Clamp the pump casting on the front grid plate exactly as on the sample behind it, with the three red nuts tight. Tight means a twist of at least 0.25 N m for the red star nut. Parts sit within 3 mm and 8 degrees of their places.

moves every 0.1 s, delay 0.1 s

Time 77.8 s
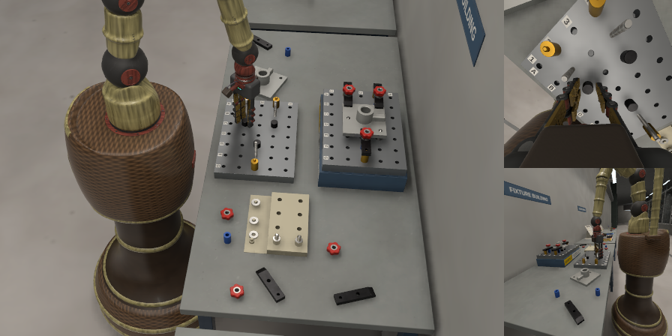C548 R489843614500600500574500433034e456675600

R502471490
R508472475500501500500
R512476459500503500500
R517480448500504500500
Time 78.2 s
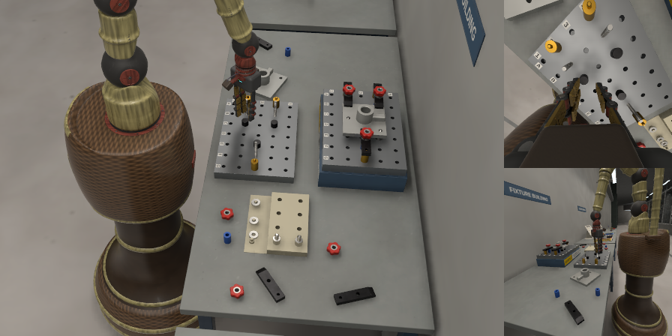C548 R490832609500600500574500433034e449668594

R518485442500503500500
R518489441499503500500
R518492440499504500500
R519494440498504500500
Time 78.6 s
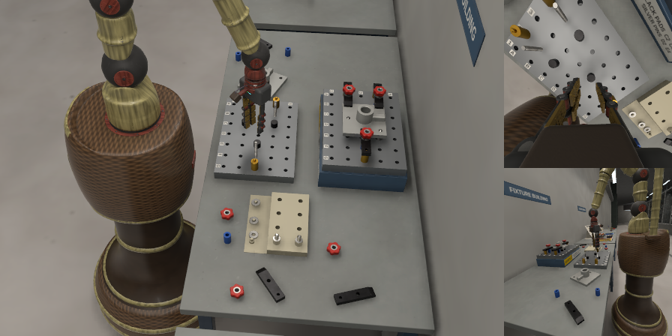C548 R498825586500600501571501429034e447664581

R519496440498504500500
R519497440498503500500
R519498439498503499500
R519500439499504499500
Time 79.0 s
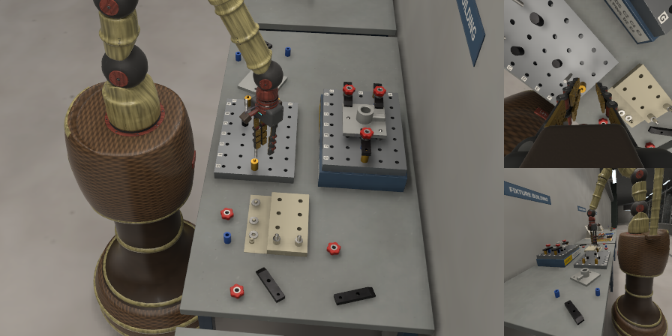C548 R506824560500600501567501425034e451666569

R518501439499504500500
R519502439498504500500
R520503440498504500500
R519504441499504500500
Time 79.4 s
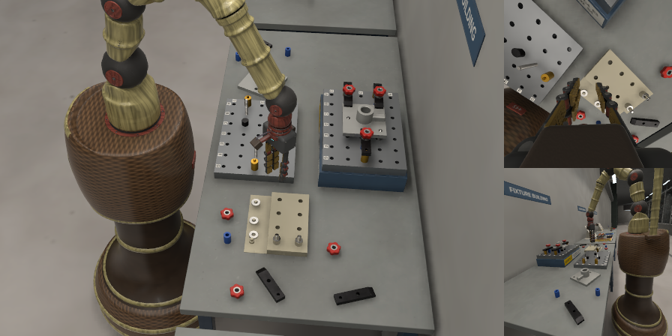C548 R514824534500600501562501422034e457670556

R519505440499504499500
R518507441498503499500
R517509444498503500500
R516510453498503500500
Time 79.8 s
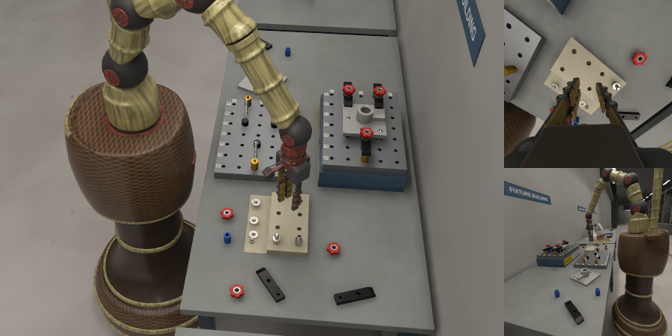C548 R522827509500600501558501418034e463678542

R512511463499503499500
R507509478
R503506489
R501503497
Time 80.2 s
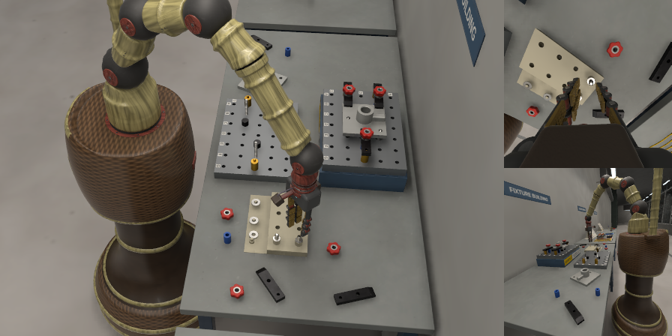C548 R528832492500600501555501416034e468686533

R500501499
R500500500499500500500
hold
hold
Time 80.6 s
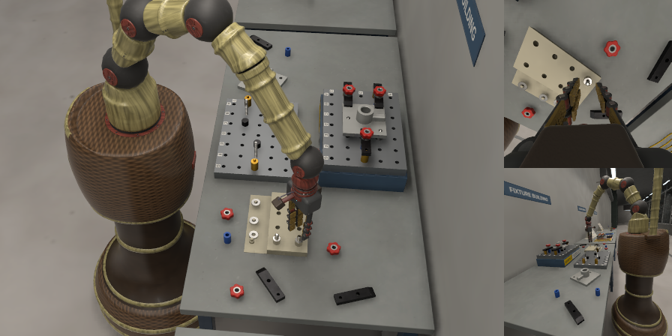C548 R528833491500600500555500416034e469687532

hold
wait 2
R499498502
R499498503
R499498503
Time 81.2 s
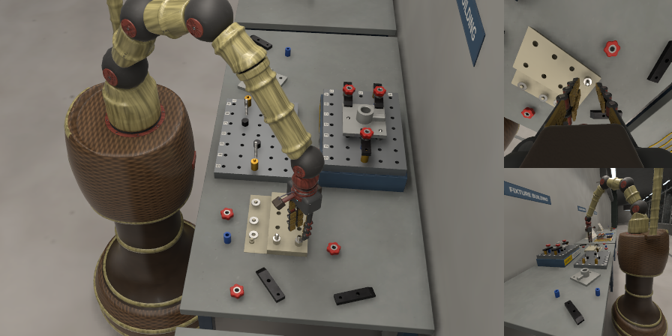C548 R528833491500600500555500416034e469687532

hold
hold
R498506501
R498514501
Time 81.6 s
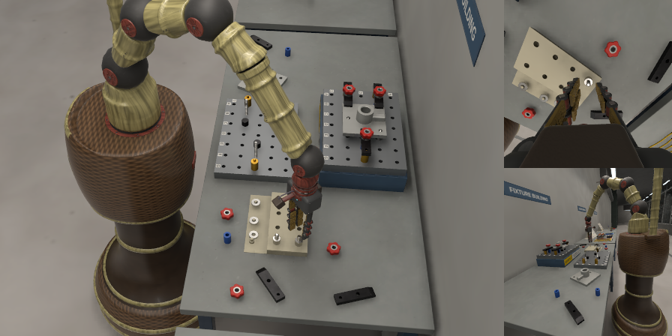C548 R528833491500600500555500416034e469687532

R498520501
R499521500
R498519501
R499513501
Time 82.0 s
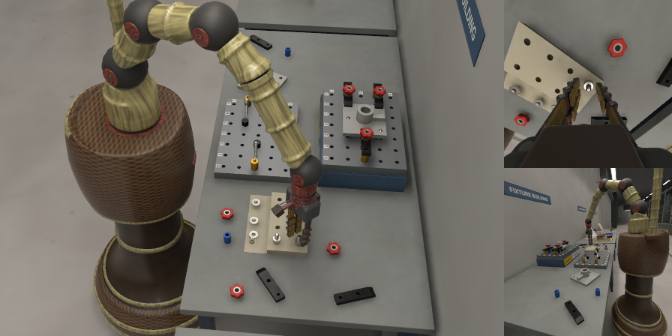C548 R528843491500600500555500416034e472692530

R499505501
hold
hold
R499498501500500500477
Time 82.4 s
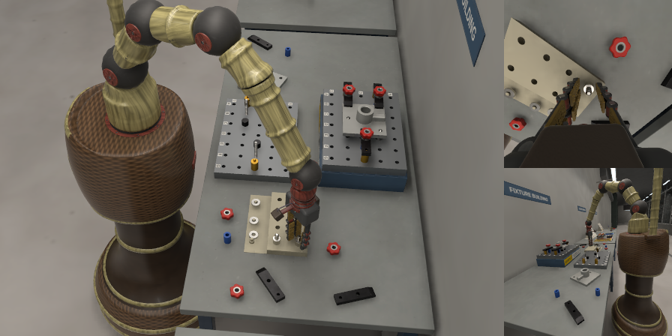C548 R528846491500600500555500416034e473694529

hold
hold
hold
hold
hold
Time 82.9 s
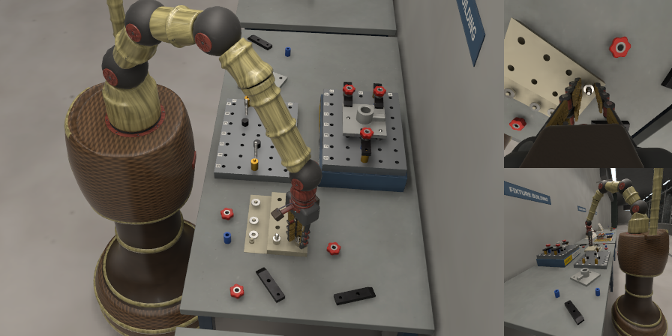C548 R528846491500600500555500416023e473694529

hold
hold
hold
R499498501
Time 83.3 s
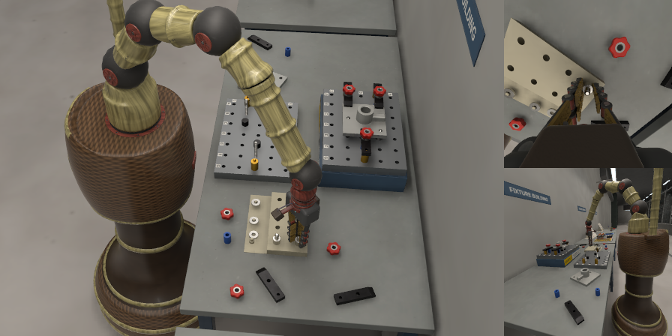C548 R528846491500600500555500416020e473694529

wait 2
R499491501
R499484502
R498479504
R497478509500501500500
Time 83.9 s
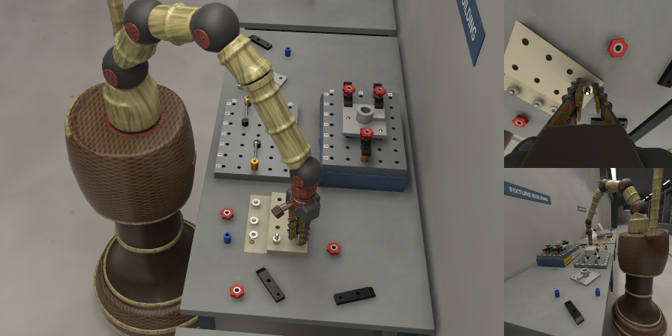C548 R528842491500600500555500416020e472692530

R496480521500503500500
R493485536500504500500
R491488549500505500500
R489489557500507500500
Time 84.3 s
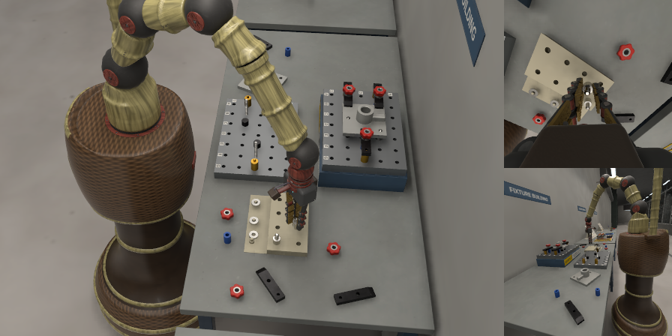C548 R526835502500600500551499414020e469685536

R488492560501507501500
R488494560501507501500
R489495559501507500500
R488496560501507500500
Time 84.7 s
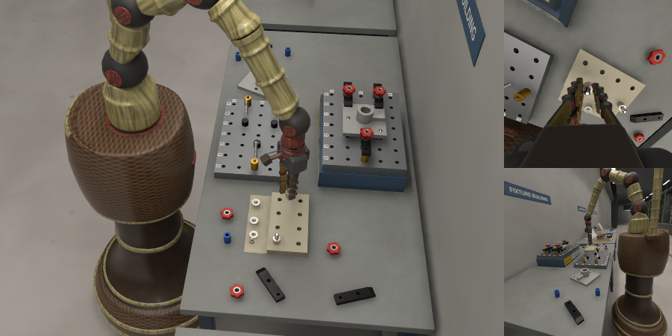C548 R522832528500600499542499409020e465678550

R488496560501507500500
R488497560501507500500
R488499560501507500500
R489501559501507500500
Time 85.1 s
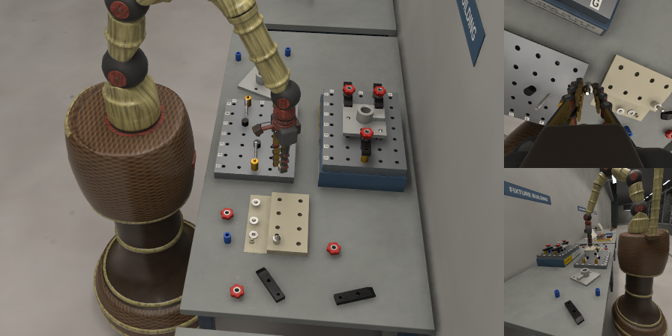C548 R517832554500600499532499405020e462673564

R489503557502507500500
R489505555502507500500
R491506546502506500500
R493507536501504501500
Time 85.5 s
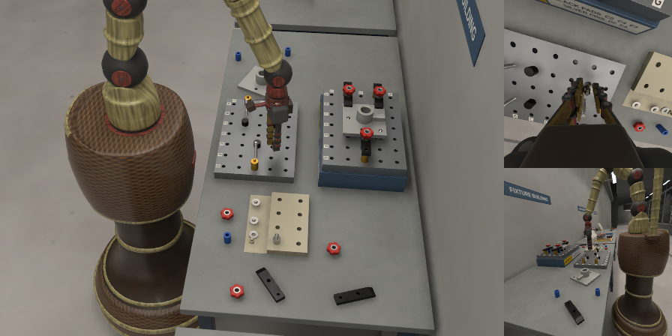C548 R513834578501600499522499402020e461672577

R496508521501503500500
R498507510
R499504503
R499501500501500500500
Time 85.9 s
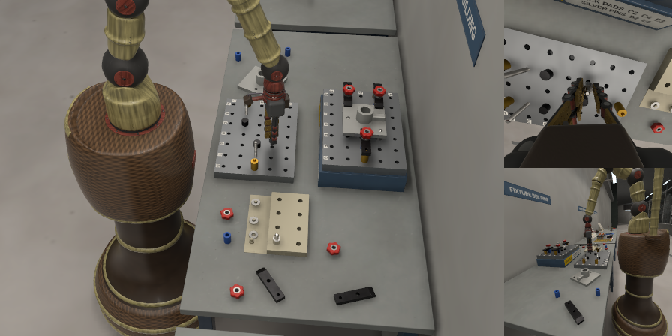C548 R511837587500600499519499402020e463674583

hold
hold
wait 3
R499498498
hold
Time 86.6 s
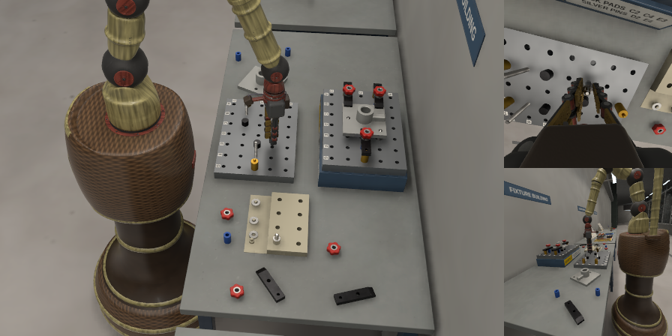C548 R511838587500600500519500402020e464675583

R499498498
hold
hold
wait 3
R499502499
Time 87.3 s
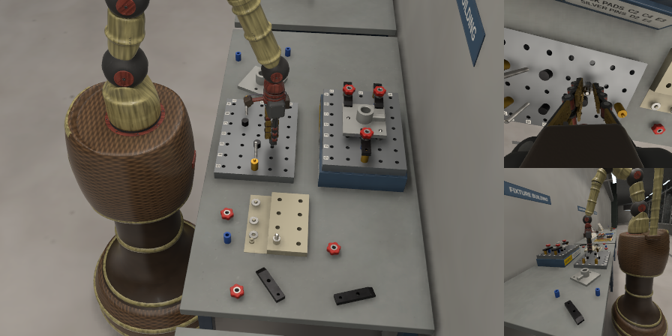C548 R511838586500600500519500402020e464675582

R499506499
R500508499
R500507499
R499508499
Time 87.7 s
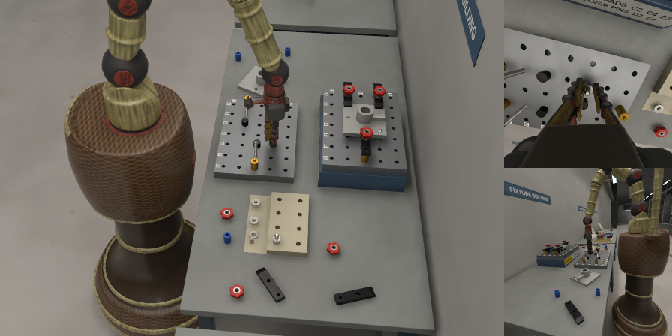C548 R512841587500600500518500402020e466677582

R499509498
R500504498
hold
hold
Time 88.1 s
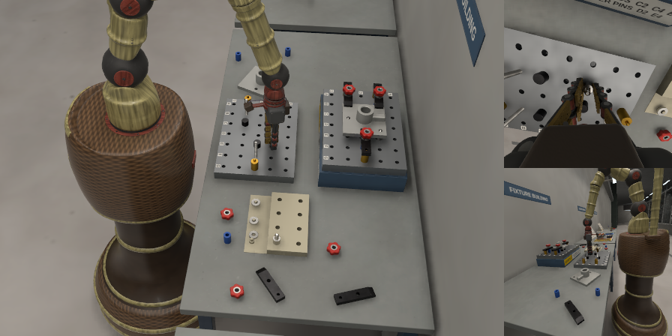C548 R512844587500600500519500402020e468679582

R499500499499500500512
hold
hold
hold
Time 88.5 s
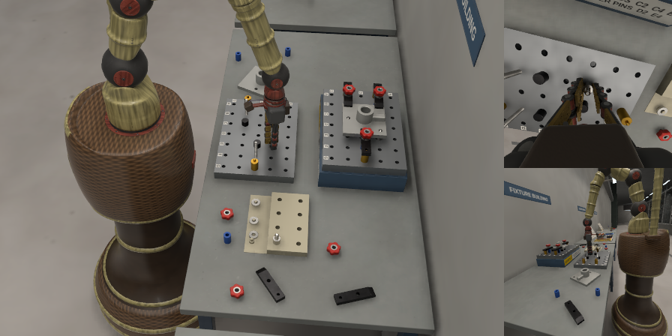C548 R512844587500600500518500402020e468679583

hold
hold
hold
hold
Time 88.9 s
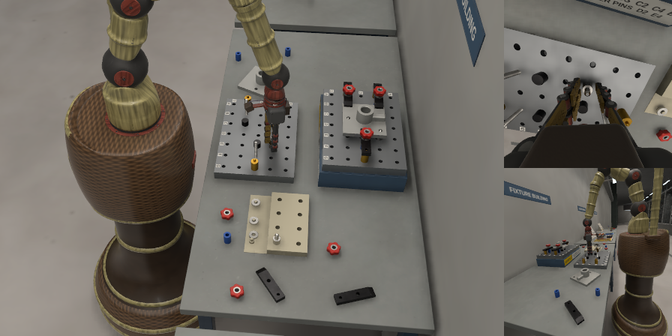C548 R512844586500600500518500402032e468679583

R499498499
hold
hold
R499491499
R499483499
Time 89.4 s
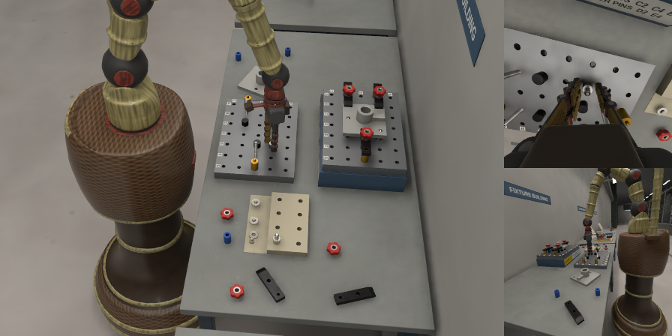C548 R512844586500600500518500402032e468679583

R499475499
R499473498501500500503
R499476490
R499482479500499500500
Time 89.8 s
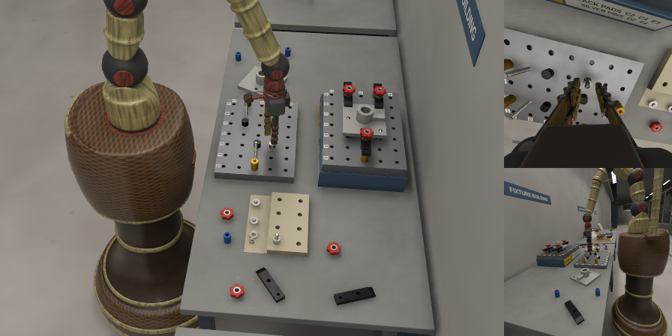C548 R511834586500600500518500402032e462673582

R501486462
R501489448500498500500
R500491440500497500500
R499493438
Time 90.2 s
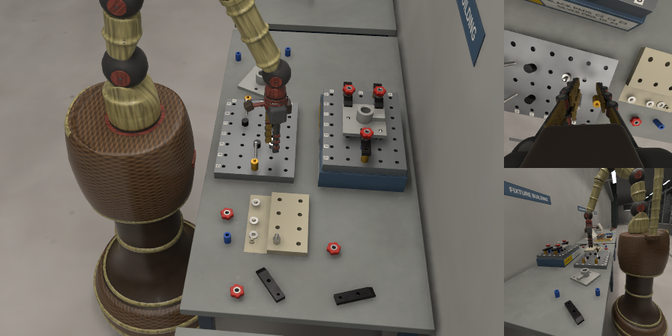C548 R512829568501600501521501402035e457670574

R499495437499498500500
R500496437499497500500
R501497437
R501498437498498500500
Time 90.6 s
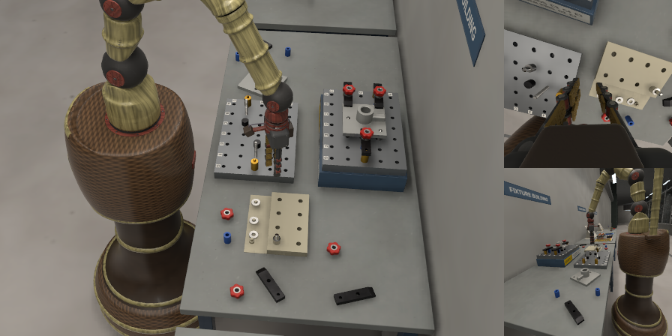C548 R512827541500600502525501403035e456670561

R500500437498497500500
R500501437498497500500
R500503438499498500500
R500505441499498500500
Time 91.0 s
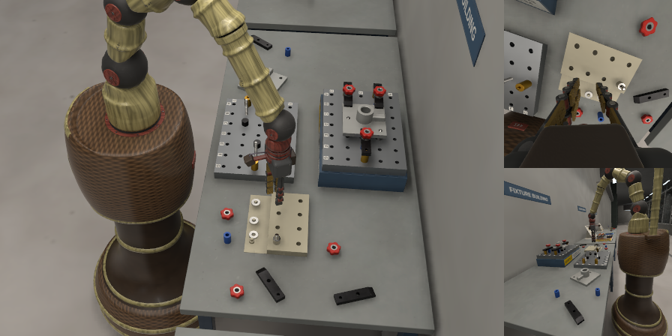C548 R512827514500600501528501404035e457673547

R500508449498498500500
R500509461498498500500
R500508477
R500507489
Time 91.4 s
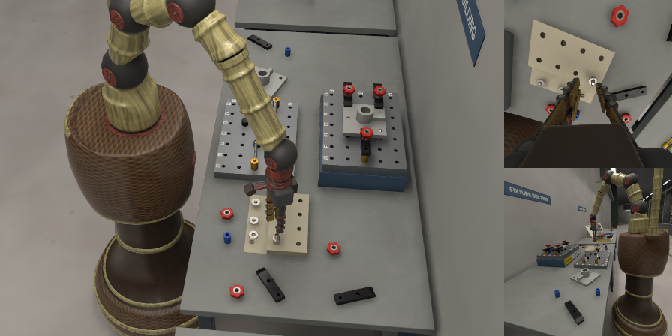C548 R512831494500600501531501405035e459679535

R500504496
hold
hold
R499499501
hold
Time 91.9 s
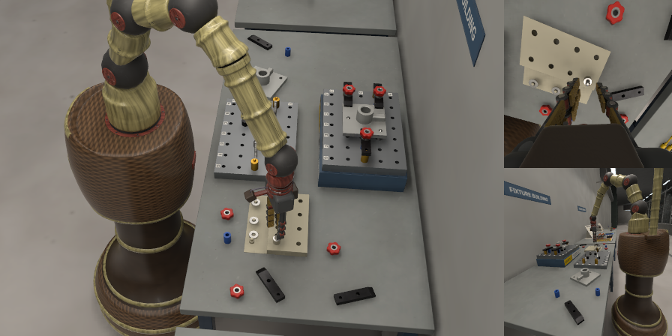C548 R512833492500600500531500405035e460682533

hold
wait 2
R499498502
R499498503
hold
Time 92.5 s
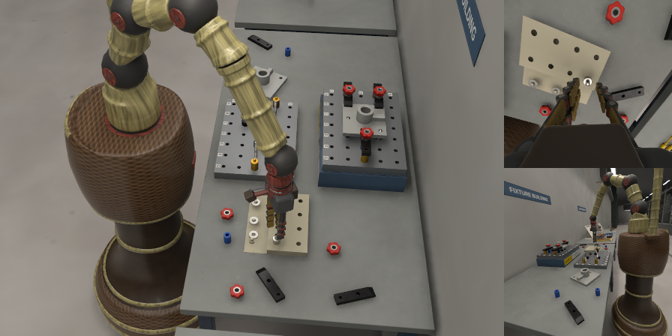C548 R512833492500600500531500405035e460682533

hold
hold
R499505500
R499513500
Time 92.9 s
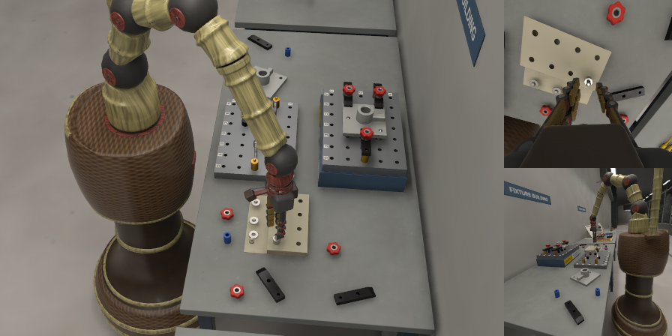C548 R512833493500600500531500405035e460682533

R498520501
R499522501
R499519502
R499512501
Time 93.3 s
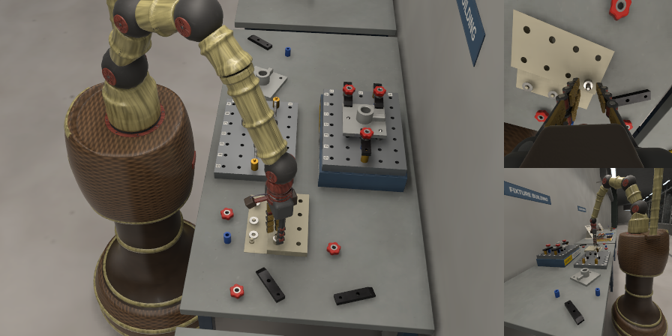C548 R512842492500600500531500405035e464687530

R499505501
hold
R499498501
R499498501500500500476
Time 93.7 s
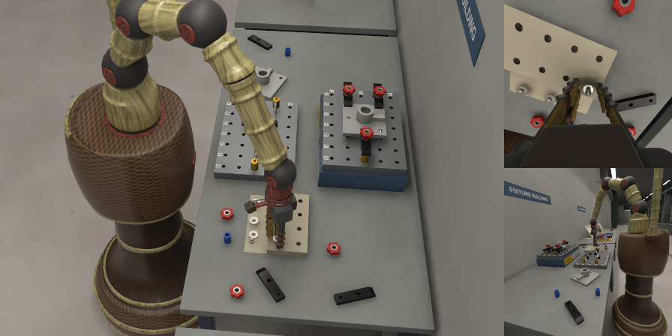C548 R512846492500600500531500405035e465689529

hold
hold
hold
hold
hold
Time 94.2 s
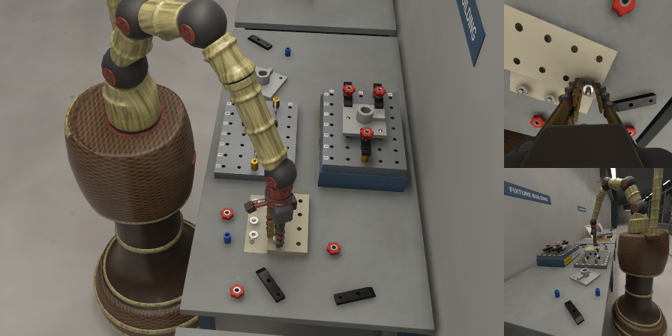C548 R512846492500600500531500405024e465689529

hold
hold
hold
hold
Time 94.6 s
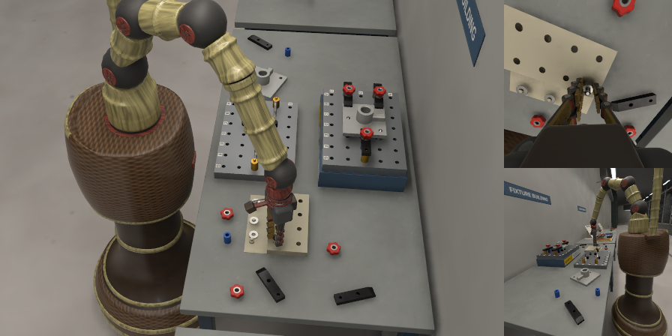C548 R512846492500600500531500405020e465689529

R499491501
R498484501
R497479504
R494479509
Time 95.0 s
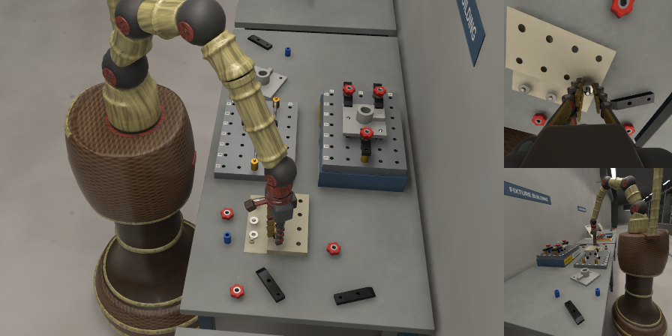C548 R512843492500600500531500405020e464687530

R487481521500502500500
R478486534500504500500
R473489546500505500500
R472490554500506501500
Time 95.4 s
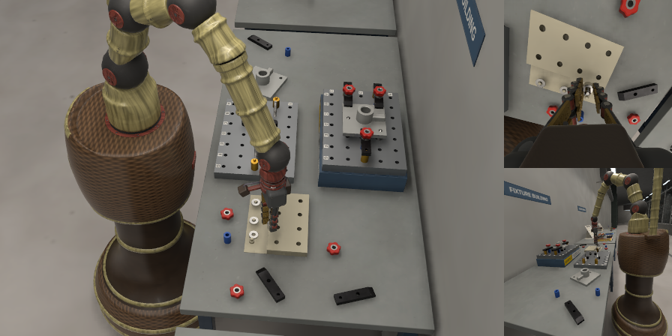C548 R507836501501600500528499404020e458679537

R474492557501506501500
R476494558501506501500
R479495558501506500500
R481496559501506500500
